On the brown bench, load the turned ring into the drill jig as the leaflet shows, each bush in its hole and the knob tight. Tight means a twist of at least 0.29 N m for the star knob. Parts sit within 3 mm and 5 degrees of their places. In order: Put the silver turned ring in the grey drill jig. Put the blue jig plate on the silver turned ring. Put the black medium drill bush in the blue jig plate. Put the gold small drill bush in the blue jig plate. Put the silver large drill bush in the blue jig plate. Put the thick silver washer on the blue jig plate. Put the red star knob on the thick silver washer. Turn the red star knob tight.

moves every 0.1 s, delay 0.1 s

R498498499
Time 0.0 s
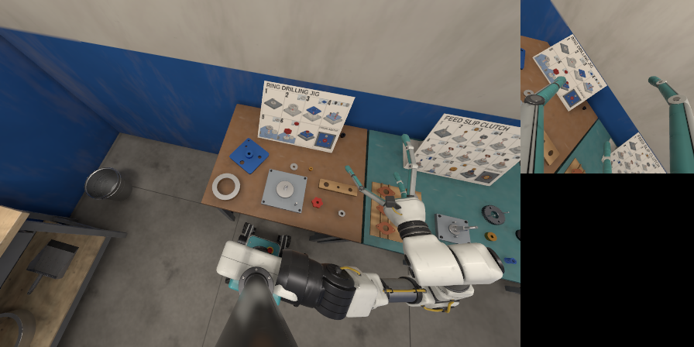C568 R584633310506529595593464505175t500404700i583548700m417548700e630680217

R498498500 B505499500
B518498500
B532496500
B538495500
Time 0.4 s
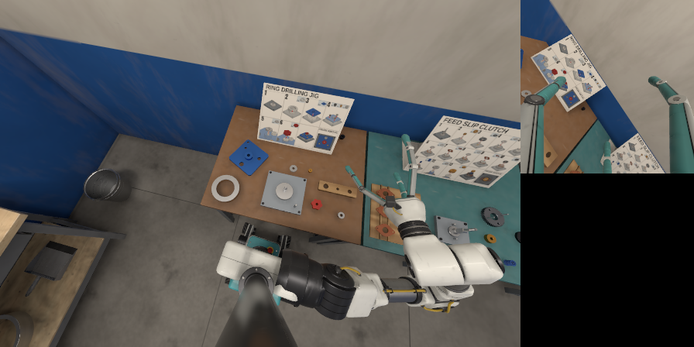C568 R585633311506529596593464505175t500404700i583548700m417548700e630680217

B531496500
B517498500
hold
hold
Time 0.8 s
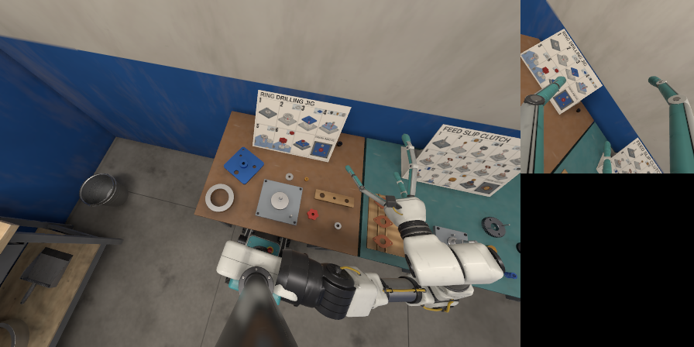C569 R584633310505529595593464506175t500404700i583548700m417548700e629680216

hold
hold
R498499500
hold
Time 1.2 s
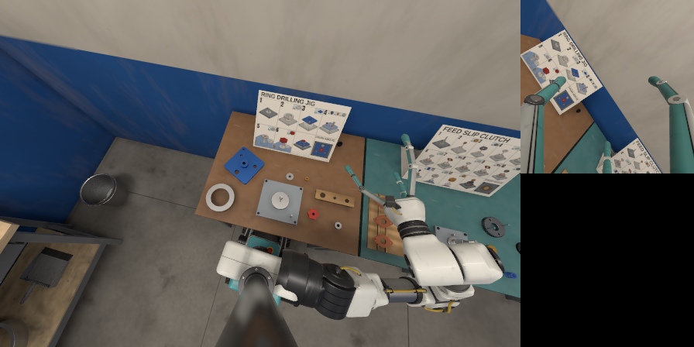C568 R584633311506529595593464506175t500404700i583548700m417548700e630680217

hold
hold
R488505503498496502500t500505500i496498500m504498500
R477512507496492504500
R463521511493487506500t500505500i496498500m504498500
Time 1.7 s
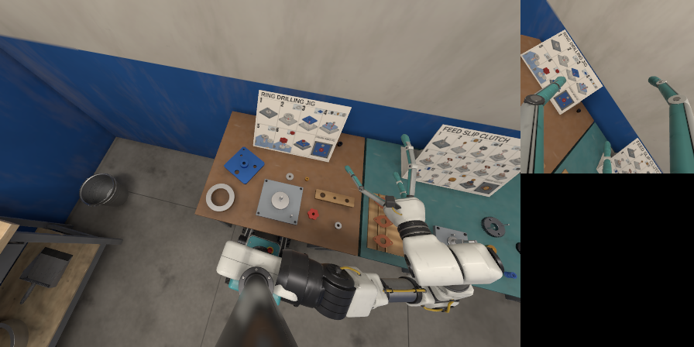C568 R584634311505530595593465506175t500405700i582547700m418547700e630680217

R453527514491483508500t500504500i496498500m504498500
R447530515491481509500t500504500i496498500m504498500
R443531516491481510500t500504501i495497501m505497501
R442530515490481511500t500516503i481489504m519489504
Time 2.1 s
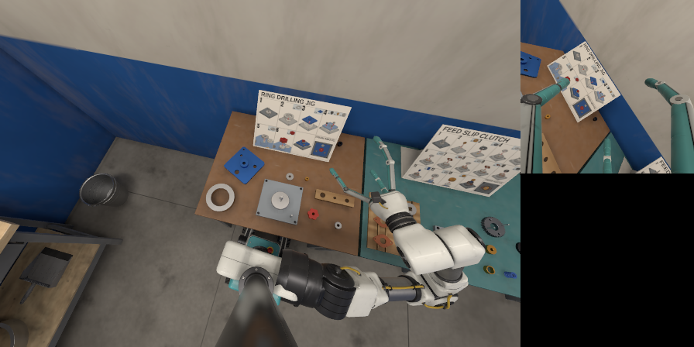C568 R570643315487537592593473524163t500412700i576544700m424544700e630681219

R440529514489483511500t500503501i496497501m504498501e498505523
R439528512487484511500t500510501i488493502m512493502e498502531
R438527511486485510500t500491498i511506497m489506497e496503543
R437526510484487510500t500493498e492505554
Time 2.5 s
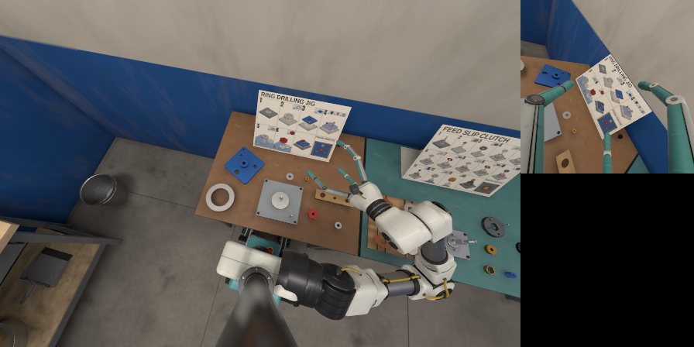C568 R550653319465545582589489544141t500421702i566538702m434538702e630681226

R435525508483489510500e487507563
R434524506481491509500e481506569
R433524503480492507500e475504572
R434523501478494505500
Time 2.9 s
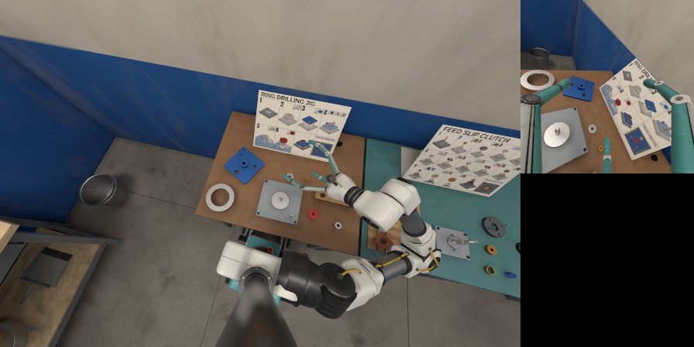C569 R529662321449553568583508556159t500414700i574543700m426543700e626682247

R434523499478496504500
R434522496477498503500
R434523494477499501500
R433523492478501499500
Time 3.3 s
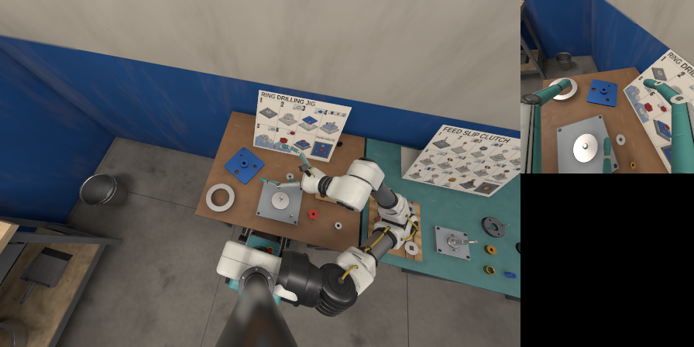C569 R508671321442565550579527556159t500414700i574543700m426543700e615681273

R434524490479502498500
R434526488482504497500
R436528486484504496500
R437530484488505495500
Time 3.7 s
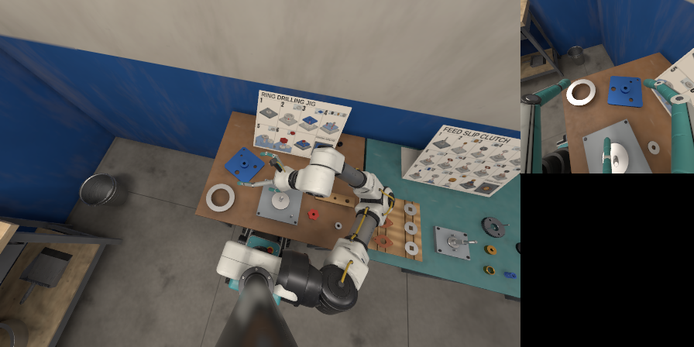C569 R487680317444575534580539546159t500414700i574543700m426543700e598678294

R439532483492505494500e439500536
R441535481497505495500
R443538480501505496500
R446541480506504497500
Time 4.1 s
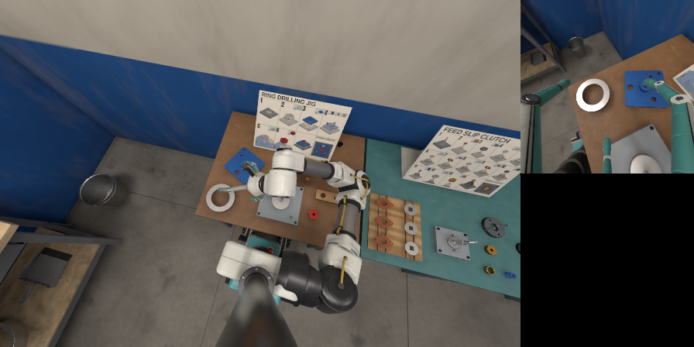C569 R469691312450582528584539537159t500414700i574543700m426543700e578677307

R450542480510503497500
R458537482511502498500
R468529485509501499500
R481517491506500500500
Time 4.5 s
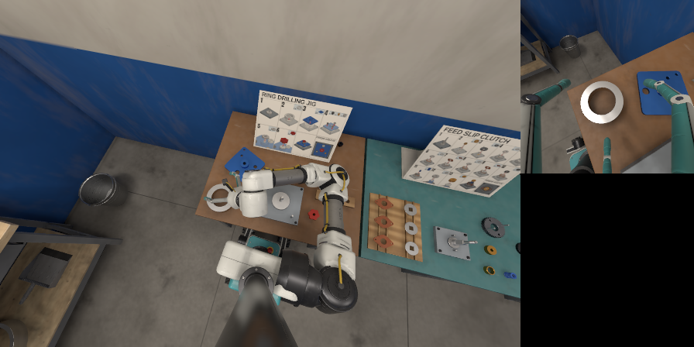C569 R453704307455581536587532537159t500414700i574543700m426543700e561679313

hold
R497503498
hold
hold
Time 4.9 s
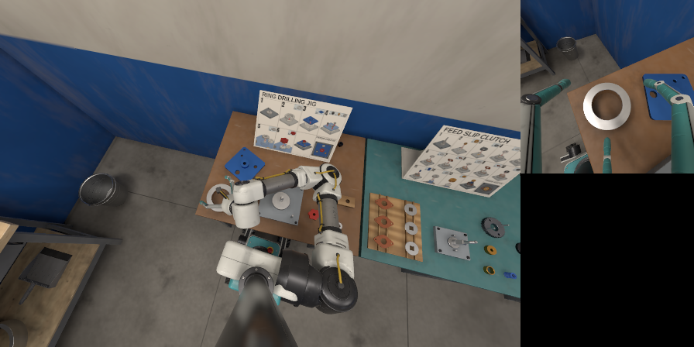C569 R449709305455579541587530538159t500414700i574543700m426543700e556680313

hold
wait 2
R497499499
hold
hold
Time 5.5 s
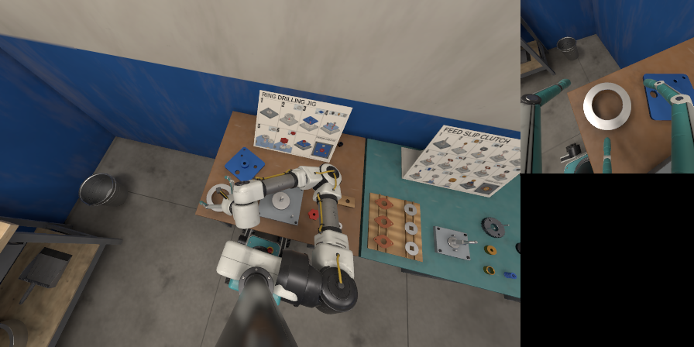C569 R448709305454579540587531538159t500414700i574543700m426543700e556680313

hold
hold
R497503501497500496500
R494508503493500492500
R491514506489500487500
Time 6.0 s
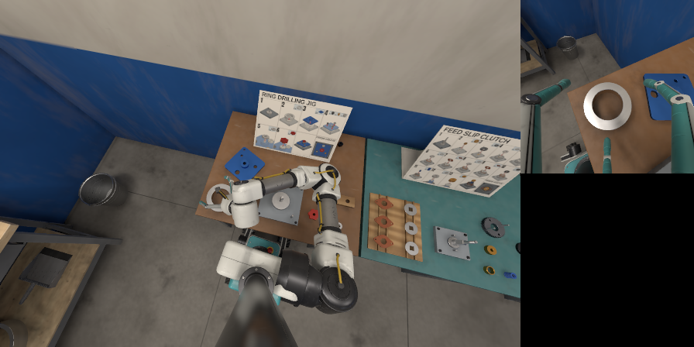C569 R448709305456581539588530538159t500414700i574543700m426543700e555680314

R489518507486500484500e477481508
R489520508484500482500e474479508
R488520508484500481500e474473509
R488521509484500481500e471473507
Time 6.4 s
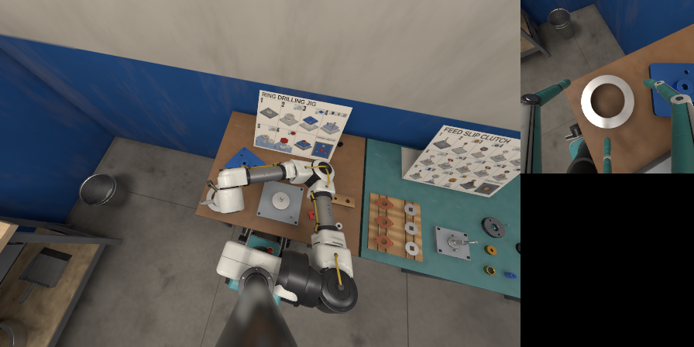C569 R446716306471592526592520534159t500414700i574543700m426543700e548675316

R488521509484500481500e470472506
R489523509484500482500e467476503
R489525508485501483500e468486501
R492527506489501488500
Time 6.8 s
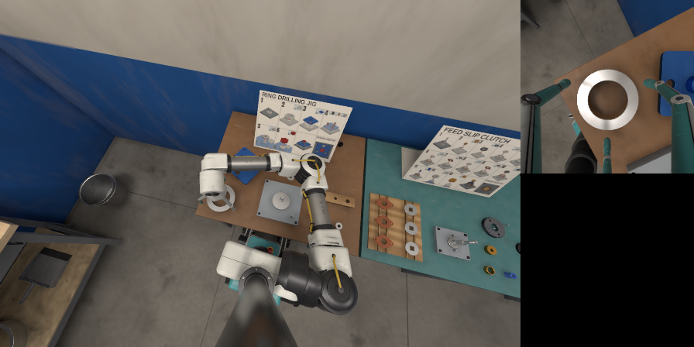C569 R444724308491599508595506532159t500414700i574543700m426543700e538667318

R495527503494500493500
R498520501497500497500
hold
hold
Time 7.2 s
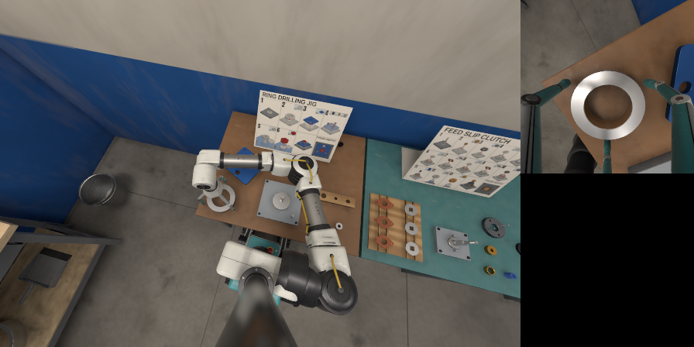C569 R444732309500600500595500531159t500414700i574543700m426543700e532667317

Rt500502500i498499500m502499500
Rt500508500i493496500m507496500
Rt500511500i490494500m510494500
Rt500511500i491495500m509495500
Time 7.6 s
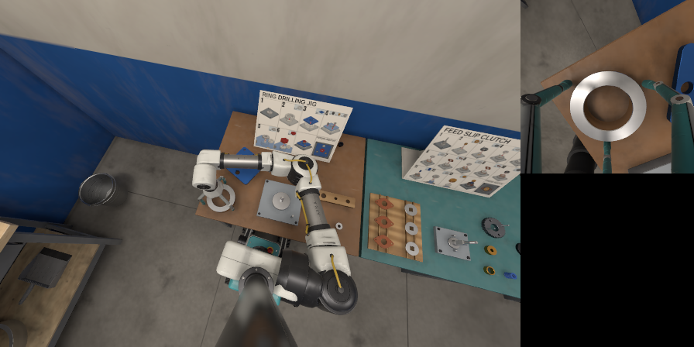C569 R444732309500600499595500531148t500419700i570540700m430540700e532667317

Rt500511500i490495500m499501500
Rt500503500i495497501m506496501
Rt500515501i478487502m525485502
Rt500531501i458475499m548472499
Rt500542498i445468494m559466494
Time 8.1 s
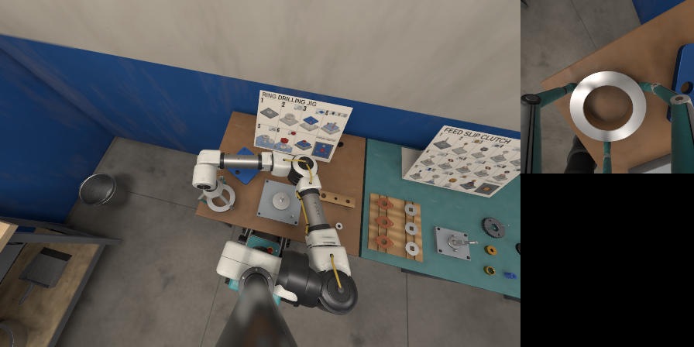C569 R444732309500600500595500531135t500429700i563537700m433539700e532667317

hold
Ri445469493
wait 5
R500498499
hold
hold
R500483499
R502467499e502475503
R509449499e509456505
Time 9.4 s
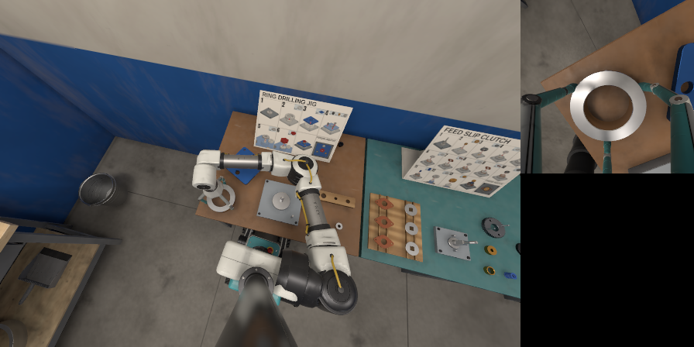C569 R444732309500600500595500531133t500431700i563536700m434539700e532667317

R520439498e519442505
R538446496i444469493m558467494e536450503
R554459495e553468501
R567473494e564483497
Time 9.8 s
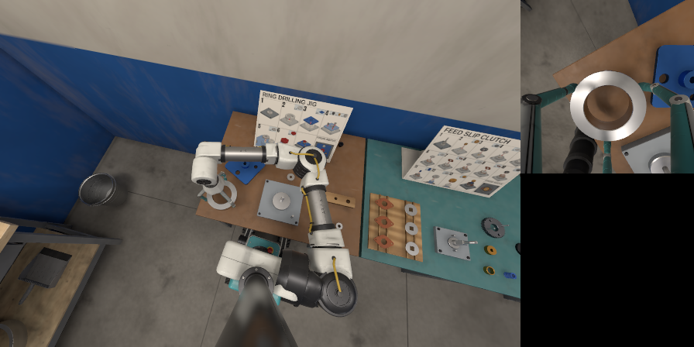C569 R449716309500600500595500531133t500430700i563536700m434539700e537652318

R572480495500501500500
R574483495
R574484494500501499500
R574485494
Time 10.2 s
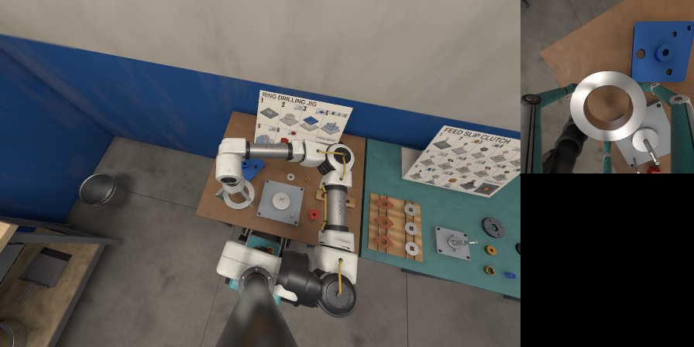C569 R471709307499600500595501530133t500431700i563537700m434539700e559648317

R573485495e575484472
R572486495e575483466
R570489495e573487461
R563501494499501499500e565502461
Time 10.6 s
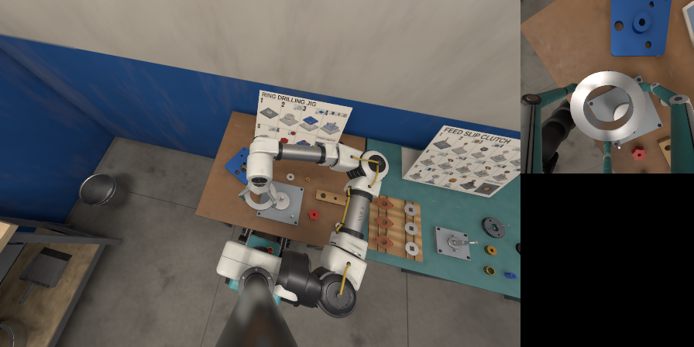C569 R494705305499600500595500530133t500431700i563537700m434539700e582645308

R554515495e556514463
R538531496e539523472
R522539498i444470493e523526482
R509540499e512524490
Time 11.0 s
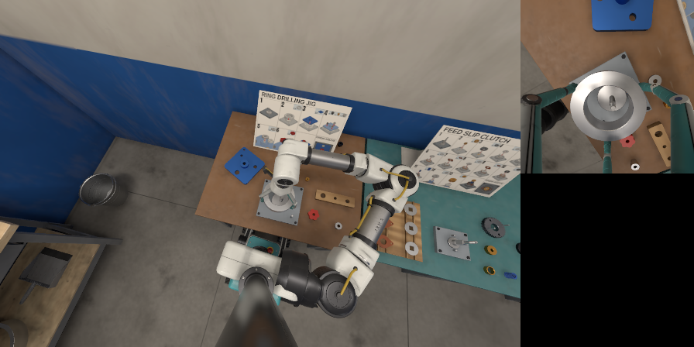C569 R513709304499600500596501529133t500431700i563537700m434539700e600647297

R501534499
R499522499
R499510499
hold
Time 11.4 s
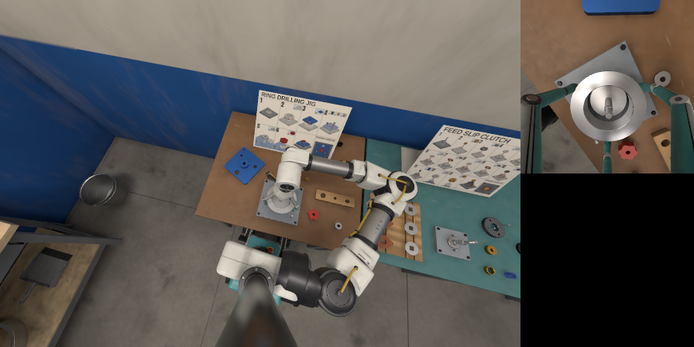C569 R515721304500600499596500529133t500431700i562537700m434539700e602655295

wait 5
R498496499
hold
hold
R498498499
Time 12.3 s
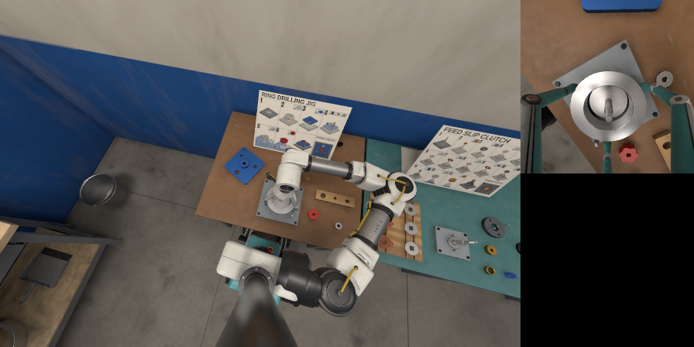C569 R515722304500600500596500529133t500431700i562537700m434539700e603655294

R499499499
R499501499
R499503499
R499504499
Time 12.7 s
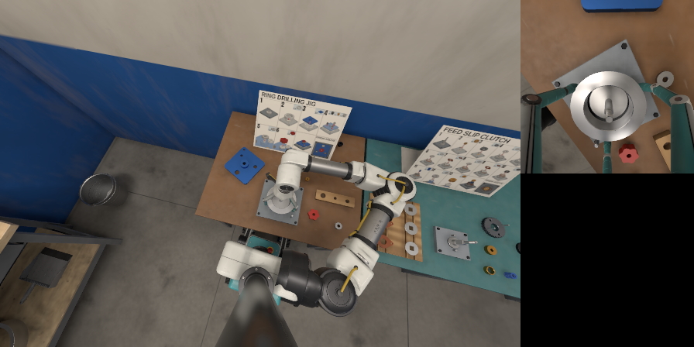C569 R515723304500600500596500529133t500431700i562537700m434539700e603656294

R498505499m559468494
R499505500
R499505499
R499505499
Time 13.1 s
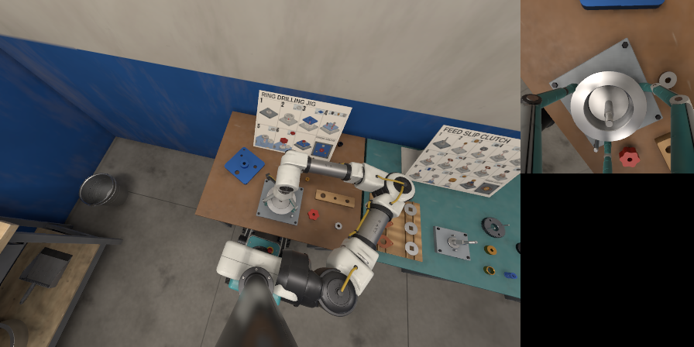C569 R515725304500600500596500529133t500431700i563537700m434539700e603657294

R498505499
R498504499501500500500
R498504499
R499504499
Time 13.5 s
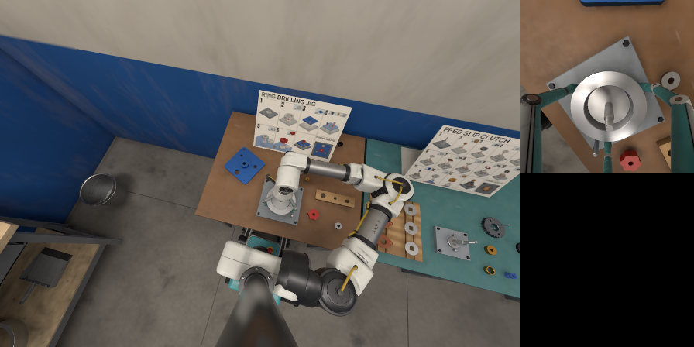C569 R515728304500600500596500529133t500431700i563537700m434540700e603658294

hold
R499497500
Rt500538499i443470493
hold
Rm557468495
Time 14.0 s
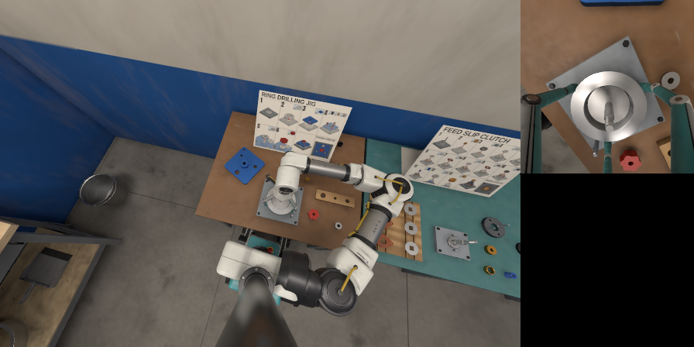C569 R515728304500600500596500529133t500431699i563537700m434540700e603659294

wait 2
R498500499t500523501i465482500m536480501
Rt500504500i494497501m506497501
Rt500499500i501500500m499500500
R499499499t500498500i501500500m499501500
R499498499t500498500i501500500m499500500
R499495500t500498500i502501500m499501500
R497485501t500490500i506503500m494503500
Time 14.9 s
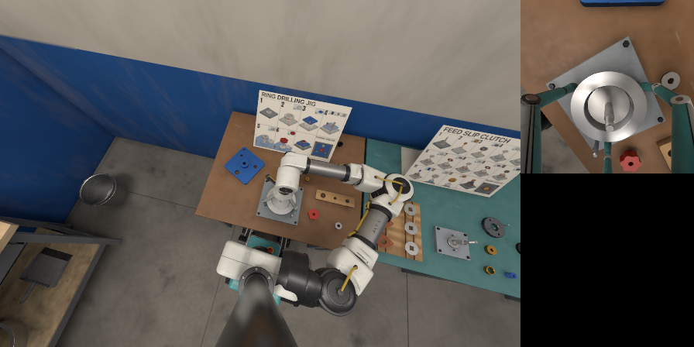C569 R515728304500600500596500529138t500429699i565539700m431541699e603659294

R495473503502498500500t500488500i509504500m492503500
R487464511505493502500i506502500m495502500
R478461519509488504500t500497500i502500500m500499500
R471464527513484505500m503498500
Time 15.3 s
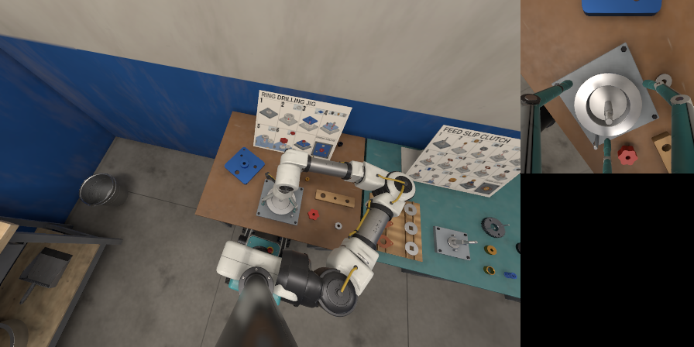C569 R514721305499600502595500531158t500417699i573543700m424544699e602655295

R467469530515482505500t500503500i499499500
R466477532516482505500t500509500i494497500m506496500
R466484532516482504500t500512500i491495500m510494500
R466492533517482504500t500512500i491495500m511494500
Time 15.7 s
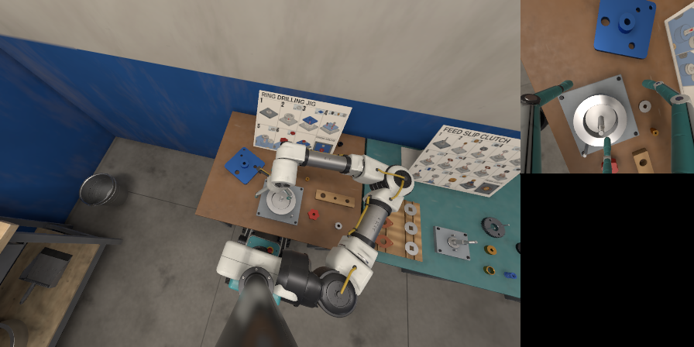C569 R505711316492598516588499548150t500421700i571541700m428542699e597649299

R466498532517482503500t500512500i491494500m511494500
R466502532518482502500t500512500i491494500m511494500
R466505532518482502500t500512500i491494500m511493500
R466506532518483501500t500512500i490495500m511494500
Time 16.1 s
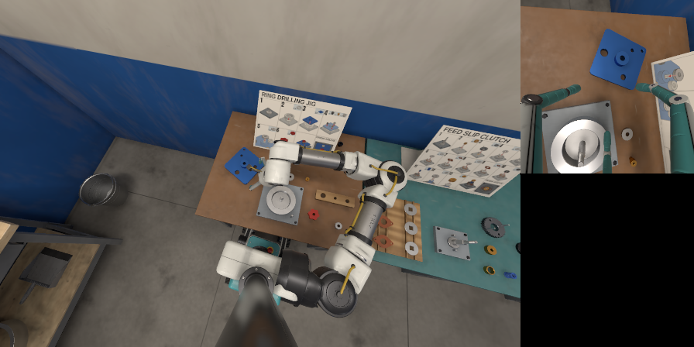C569 R494709328485594532576491564118t500437699i559534700m443533699e592649303

R466507532519483500500t500512500i490495500m511494500
R466507532519484500500t500512500i490495500m511494500
R467506531519485499500t500512500i490494500m510494500
R472505526516487499500t500512500i490494500m510494500
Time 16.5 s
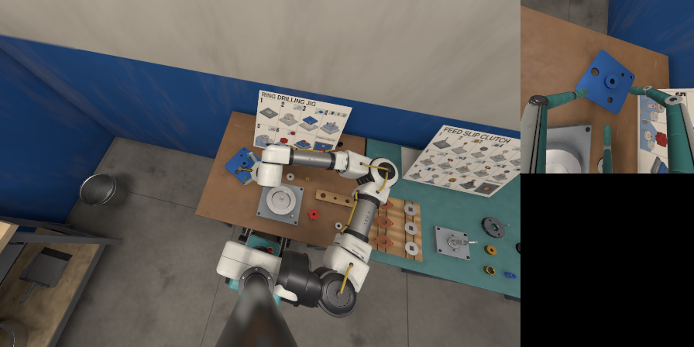C569 R483711340477586546563477574088t500453700i547527700m457526699e588651306

R478504520513490499500t500505500i490494500m510494500
R486502512t500504500i490494500m504497500
Rt500502500i495497500m504497500
R497499501502499500500t500501500i499499500m501499500
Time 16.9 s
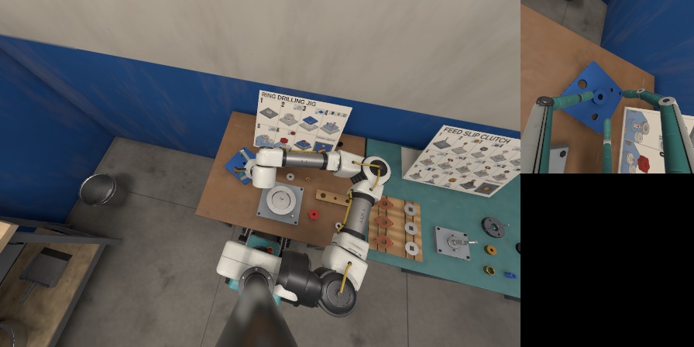C569 R475712348472578555553465577063t500463700i534520700m468519699e584652308

Rt500507499i493496498m509495499
Rt500501500i498499500m501500500
hold
R498501501497500498500
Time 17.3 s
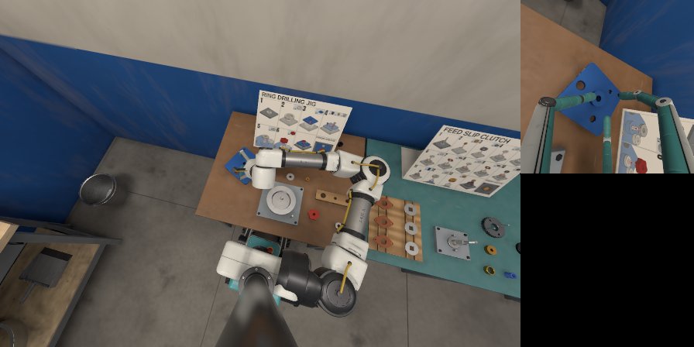C569 R474712348471577556552464577050t500468699i528516699m473515699e584652308

R497504503493500496500
R495507506488500493500
R494510508483500491500
R493512509479500489500
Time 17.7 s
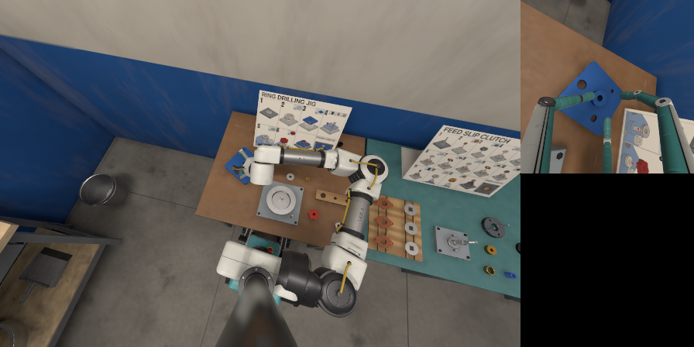C569 R474714349474582552551467579056t500466700i530517700m470518699e581652309

R492513510478499488500
R492514510477499488500
R492515511477499488500
R493516511477500488500
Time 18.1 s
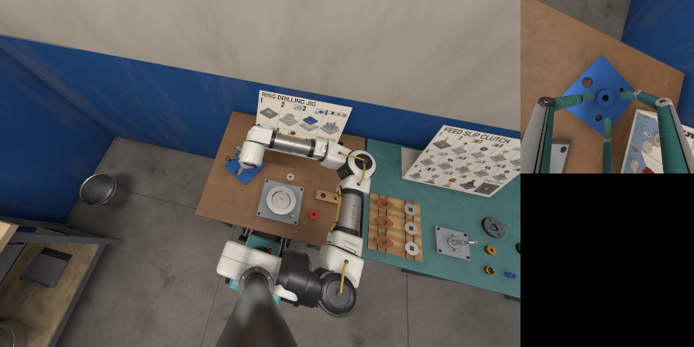C569 R473719351485594530548480586056t500466700i530517700m470518699e571651313

R493518511478500488500
R493520508482499490500
R495524505488499493500
R497522502
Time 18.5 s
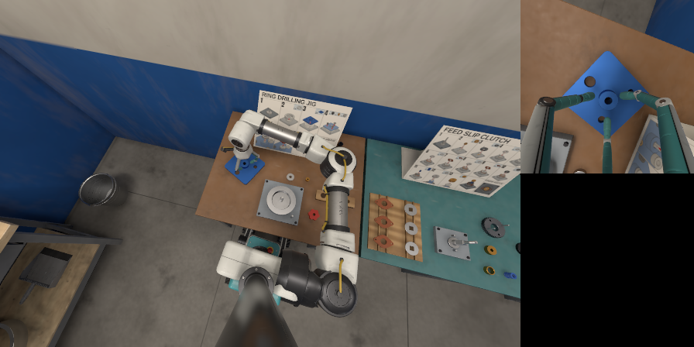C569 R472725353497600506546496589056t500466700i530517700m470518699e557653317

R499515500
hold
hold
Rt500506500i495497500m504497500
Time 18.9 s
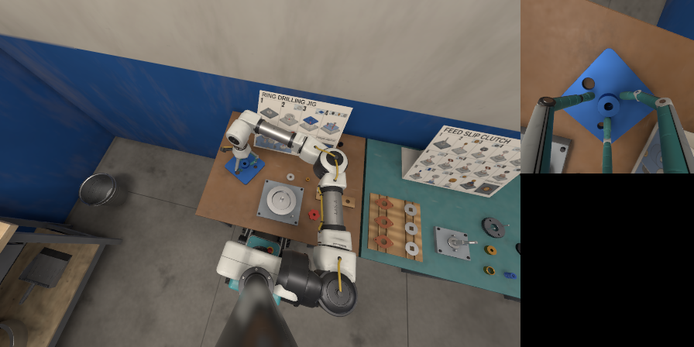C569 R472731353500600500545500589056t500466700i530517700m470518699e554656317

Rt500511500i490494500m509494500
Rt500512500i489494500m510494500
Rt500506500i491495500m510494500
Rt500501500i496498499m502499500
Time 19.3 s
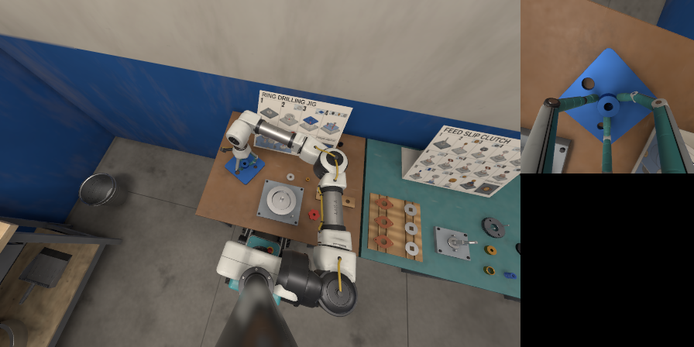C569 R472731353500600500545500589041t500475700i524514700m475514700e554656317

Rt500515495i479488492m520489493
Rt500530488i461478481m538479482
Rt500540482i449471472m550472473
Rt500538484i450472473
hold
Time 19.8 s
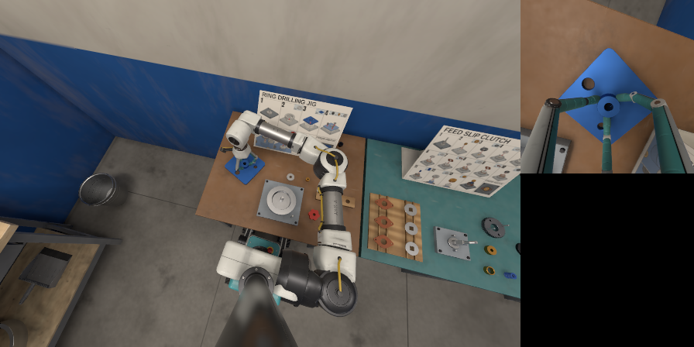C569 R472731353500600500545500589036t500478698i523513700m477513699e554657317

Rt500536485
Rm549473474
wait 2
R500483500
R500466500
R499445499499501500500
R499431497500502500500i449473472
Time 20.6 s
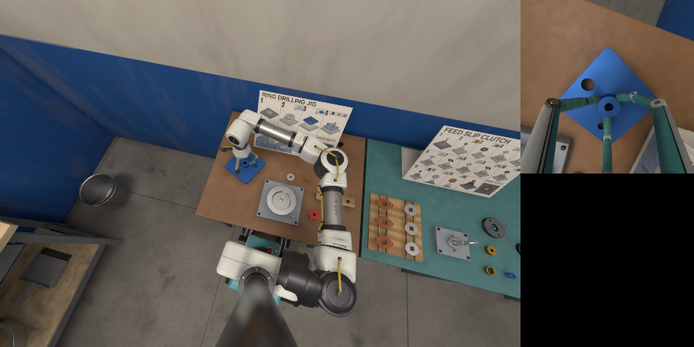C569 R472728353500600500545500589036t500479698i523513700m477514700e554655317

R503435492500508500500
R508447489500515500500
R512467485500521500500
R514481483500525500500
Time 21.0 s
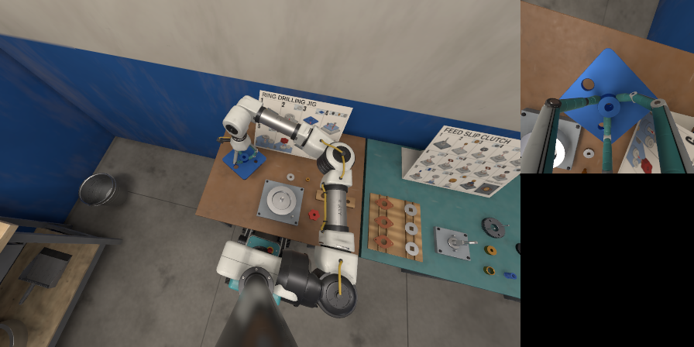C569 R474709351500600500551500586036t500479698i523513700m477514700e555645317

R514490483500526500500
R515493482500526500500
R515495482500526500500
R515495482500526500500
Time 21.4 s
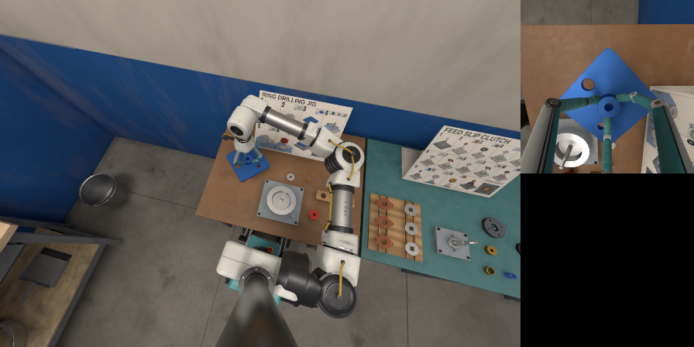C569 R478705346500600500573500568036t500479698i522513700m477514700e561643315

R514495482499526499500
R514495483499526499500
R514495483499526499500t500534486i448474472m550473473
R514496483500526500500
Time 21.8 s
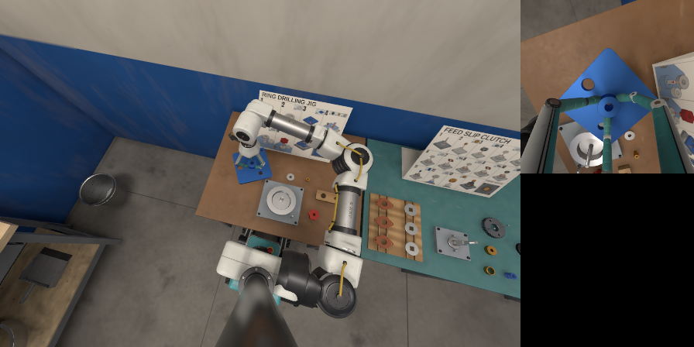C569 R483704341500600500590500544036t500479698i522513700m477514700e567642314

R514495482500526500500
R514495482500526500500
R514495482500525499500
R514495483500525499500
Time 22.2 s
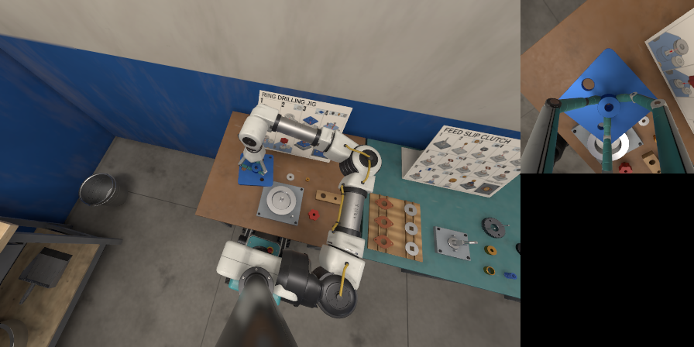C569 R488704335500600500599500516036t500479698i522514700m477514700e573642312

R514495483500526499500
R514495483500526500500
R514495483500526500500
R514495483499526500500
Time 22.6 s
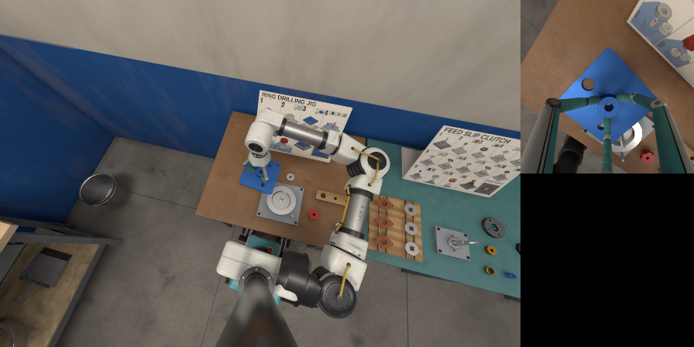C569 R493703330500600500599500487036t500479698i522514700m477514700e578641310

R514495482499526500500
R514495482499526499500
R514495482500526499500
R514495483500526499500
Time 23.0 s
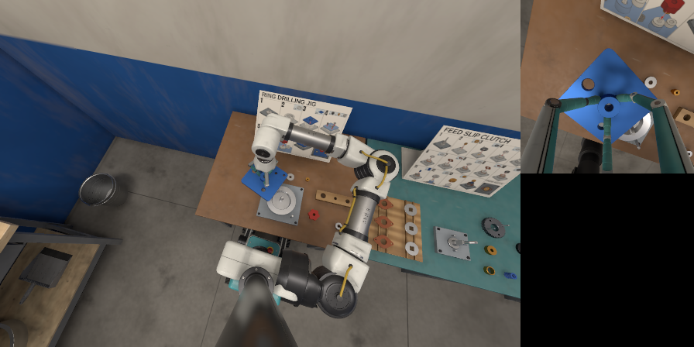C569 R497703325500600500591500459036t500479698i522514700m477514700e584640307

R514495483500526500500
R514495483500526500500
R514495482500525500500
R514495483500526499500t500533487i448474472m551474472e519494488
